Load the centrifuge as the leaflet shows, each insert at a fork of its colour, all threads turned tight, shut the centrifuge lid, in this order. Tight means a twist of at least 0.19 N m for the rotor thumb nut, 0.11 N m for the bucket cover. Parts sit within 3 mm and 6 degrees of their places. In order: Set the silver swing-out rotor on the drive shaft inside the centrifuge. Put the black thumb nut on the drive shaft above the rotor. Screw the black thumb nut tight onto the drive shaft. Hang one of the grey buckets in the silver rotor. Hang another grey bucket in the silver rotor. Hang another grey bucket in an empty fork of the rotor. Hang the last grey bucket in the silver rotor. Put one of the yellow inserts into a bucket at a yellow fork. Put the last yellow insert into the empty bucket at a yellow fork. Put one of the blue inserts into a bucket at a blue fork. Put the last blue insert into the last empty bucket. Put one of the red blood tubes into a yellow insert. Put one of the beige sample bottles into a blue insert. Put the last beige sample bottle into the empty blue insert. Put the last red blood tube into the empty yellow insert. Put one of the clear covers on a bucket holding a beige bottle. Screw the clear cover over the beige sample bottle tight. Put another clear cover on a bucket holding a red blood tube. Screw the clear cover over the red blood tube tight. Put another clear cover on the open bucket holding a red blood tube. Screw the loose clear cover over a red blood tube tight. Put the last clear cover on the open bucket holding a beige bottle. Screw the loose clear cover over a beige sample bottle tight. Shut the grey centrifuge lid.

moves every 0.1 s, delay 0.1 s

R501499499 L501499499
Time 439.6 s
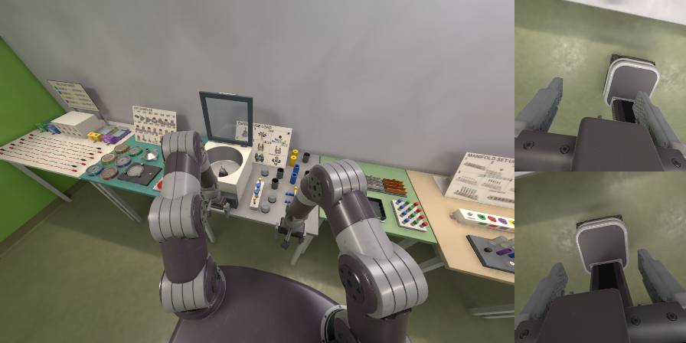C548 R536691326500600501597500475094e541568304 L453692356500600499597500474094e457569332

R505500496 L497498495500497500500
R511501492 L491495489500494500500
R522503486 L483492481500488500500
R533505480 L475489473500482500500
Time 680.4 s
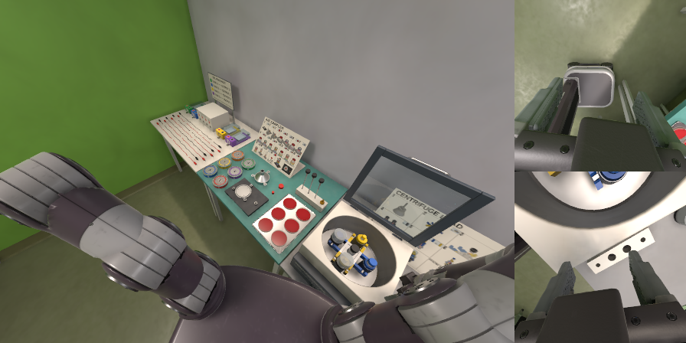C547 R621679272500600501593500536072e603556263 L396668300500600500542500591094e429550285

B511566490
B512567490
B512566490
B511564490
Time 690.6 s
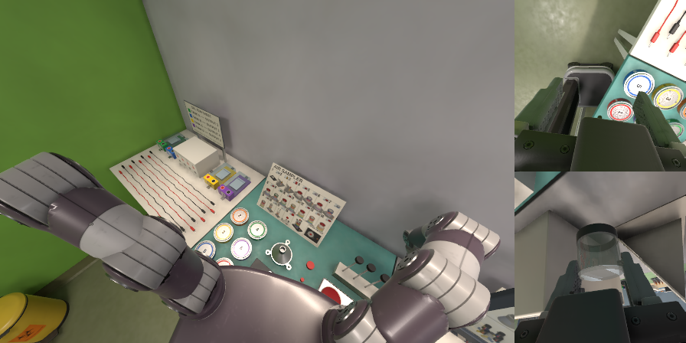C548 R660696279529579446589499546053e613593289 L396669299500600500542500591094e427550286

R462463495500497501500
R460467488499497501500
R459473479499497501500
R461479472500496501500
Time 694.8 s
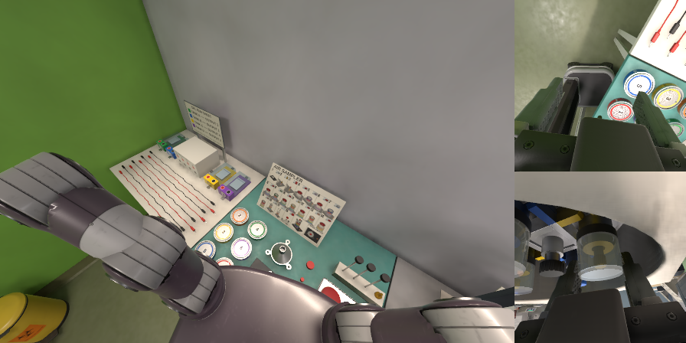C547 R663691216536579450582499558054e615582245 L396669300500600500542500591094e427550287

hold
hold
hold
hold
R500499501500500500514
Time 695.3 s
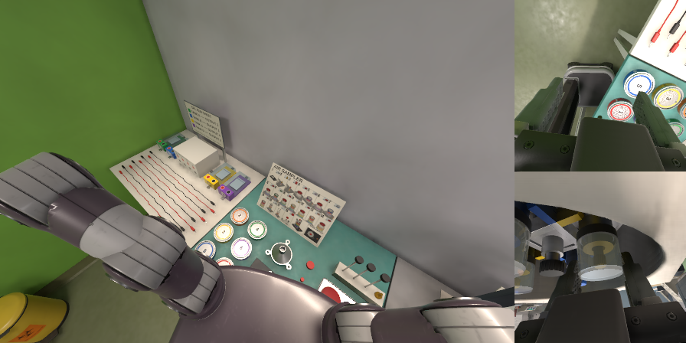C547 R663691215536578449582500558053e616582246 L396669300500600500542500591094e427550287

hold
hold
R499500500501500500500
R500501500504500502500
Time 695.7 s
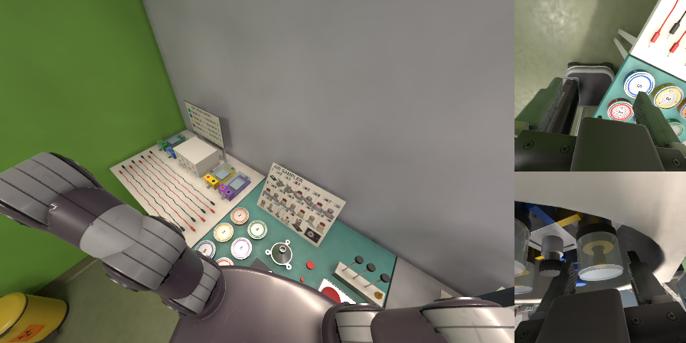C547 R663691216536578449582500558067e616582246 L396669300500600500542500591094e427550287

R499502500508500506500
R498503501513500510500
R499503501516500511500
R500502501515500510500
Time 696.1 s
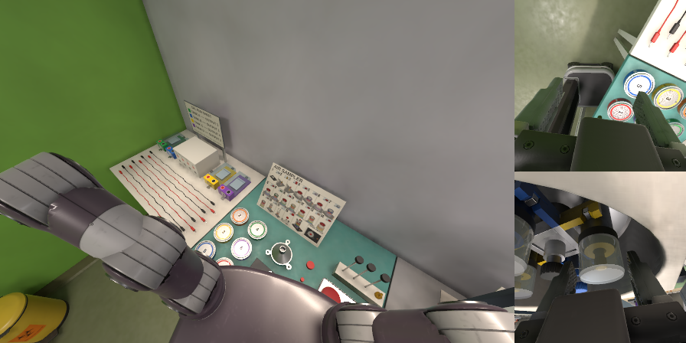C547 R663692216529587459582500558067e618579242 L396669300500600500542500591094e427550287

R500501501514500509500
R500501501513500509500
R500501501512501509500
R500501502512500508500
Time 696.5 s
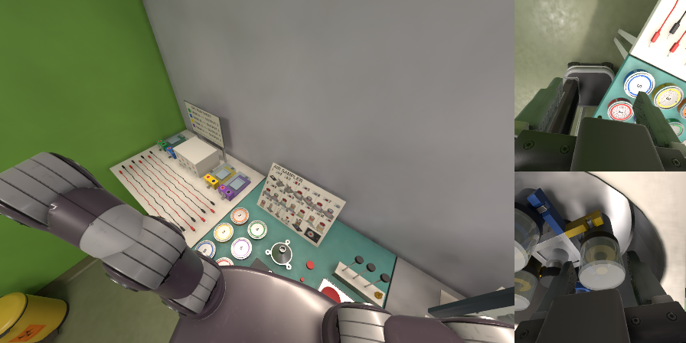C547 R662693216515597479582500557067e624576234 L396669300500600500542500591094e427550287

R500500502513500507500
R500499502512500507500
R500499503508499505500
R500499502504499502500
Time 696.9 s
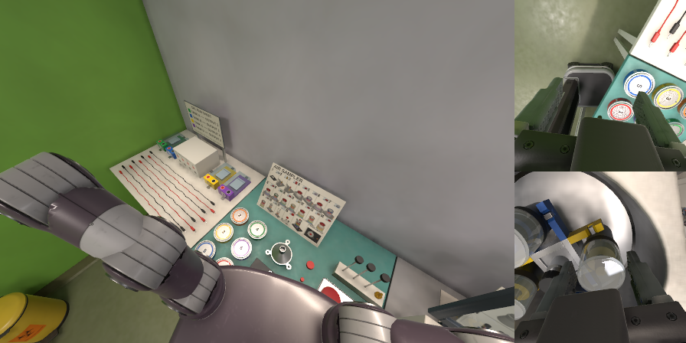C547 R662693217502600497582500557067e625578228 L396669300500600500542500591094e427550287

hold
hold
hold
hold
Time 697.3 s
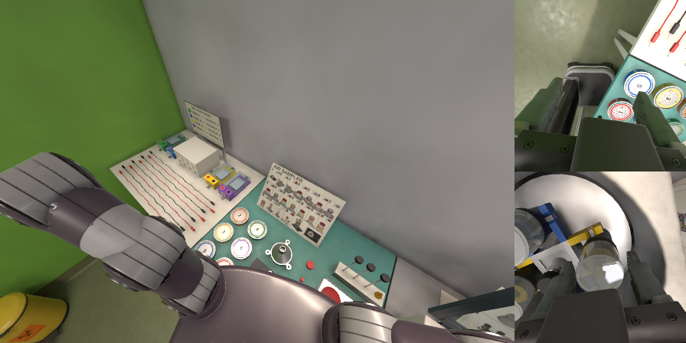C547 R662693217501600500582499558067e625579227 L396669300500600500542500591094e427550287

hold
R499499501
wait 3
R499499501500487500500
R499499501500474500500
R499499501500471500500
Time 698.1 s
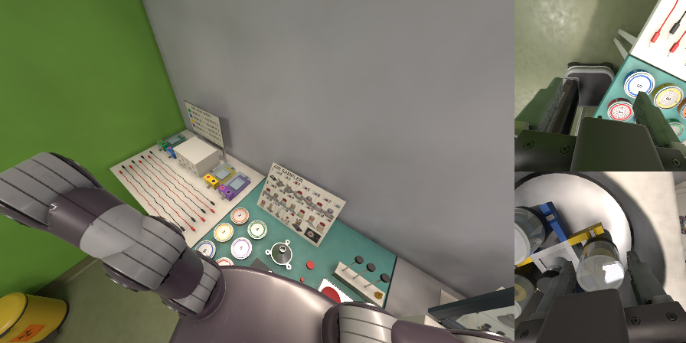C547 R662693217501600500577499564067e625579227 L396669300500600500542500591094e427550287

R499498501500473500482
R499498501500484500500
R499499501500495500500
hold
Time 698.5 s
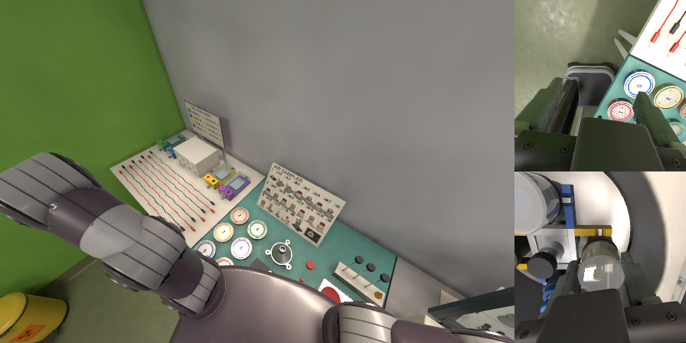C547 R662693217500600500549500587053e625578228 L396669300500600500542500591094e427550287

hold
hold
hold
hold
R500499500500521500500
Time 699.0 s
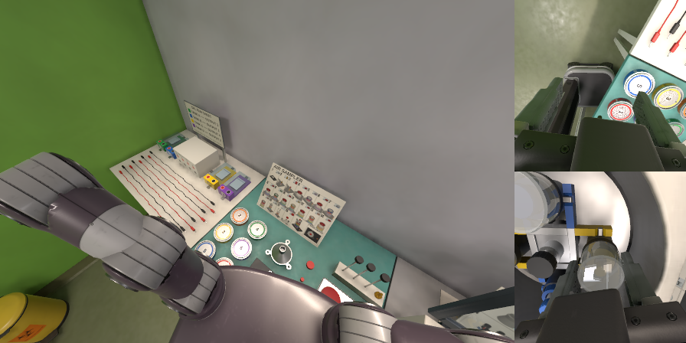C547 R662693217500600500549500587054e625578228 L396669300500600500542500591094e427550287

R500499500500542500500
R499499500500550500500
R499499501499550500500
R499499501499551501500
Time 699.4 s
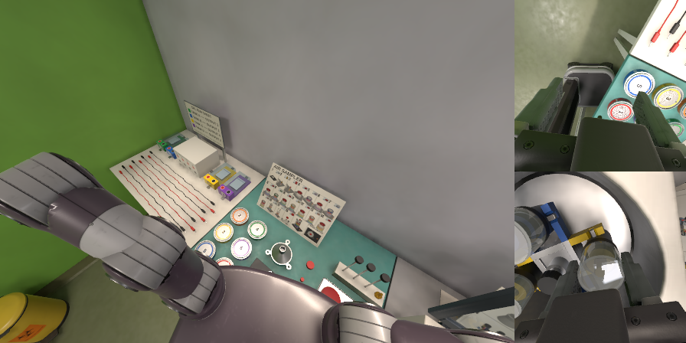C547 R662693217501600500585499553054e624578227 L396669300500600500542500591094e426550287

R499499501500551501500
R499499500500551500500
R499499500500551500500
R499499500500551501500
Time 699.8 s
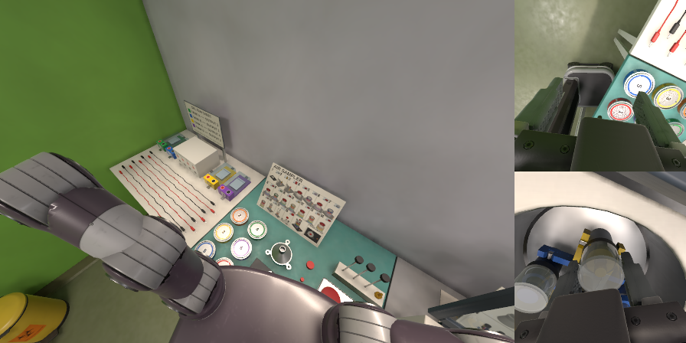C547 R662693217501600500598499478054e624578228 L396669300500600500542500591094e426550287

R498499501500551501500
R498499501500551500500
R498499501500551500500
R499499501501551501500
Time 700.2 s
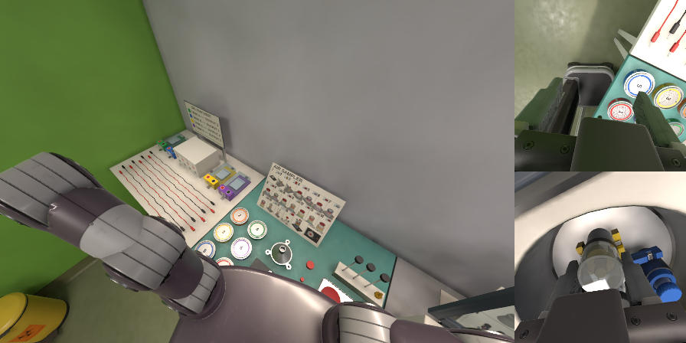C547 R662693217501600500554499416054e624578228 L396669300500600500542500591094e426550287

R499499501501551501500
R499499501500551500500
R499499501500551500500
R499499502500551500500
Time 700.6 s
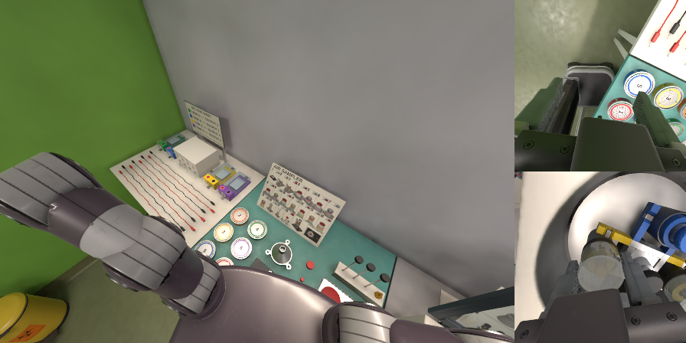C547 R662693217501600500480500402054e624579228 L396669300500600500542500591094e426550287

R499499502500551500500
R499499501501551500500
R499499501501550500500
R500499501500547500500
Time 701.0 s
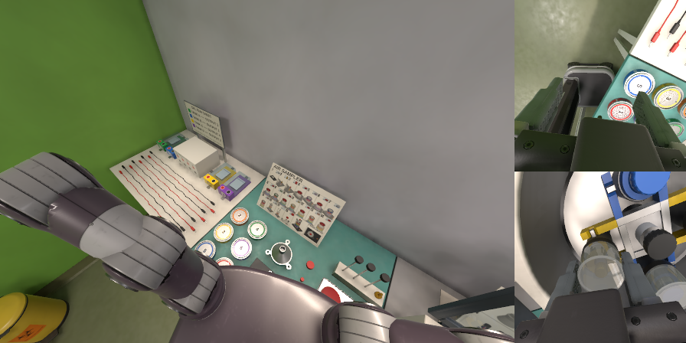C547 R662694217500600500417500444054e624579228 L396669300500600500542500591094e427550287

R500499502500540500514
R500499502500524499500
R500499501
hold
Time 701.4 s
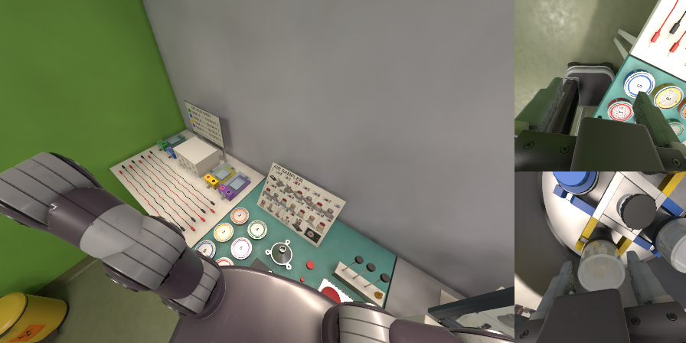C547 R662694218500600500400500498068e624579228 L396669300500600500542500591094e427550287

R499499500500496500500
R499499500500479500500
R500499501500461500500
R500499501500452500500
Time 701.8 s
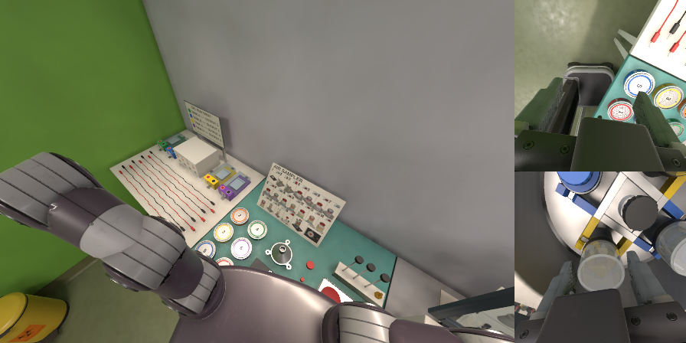C547 R662693218500600500401500485068e624579228 L396669300500600500542500591094e427550287

R500499500500450500500
R500500500500449500500
R499500500500449500500
R499499501500449500500
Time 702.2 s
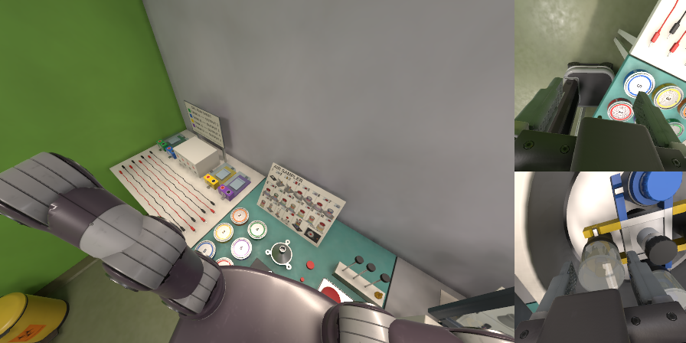C547 R662693217501600500438500422068e624579228 L396669300500600500542500591094e427550287

R500499501500450500500
R500499500500450500500
R499499500500450500500
R500499500500449500500
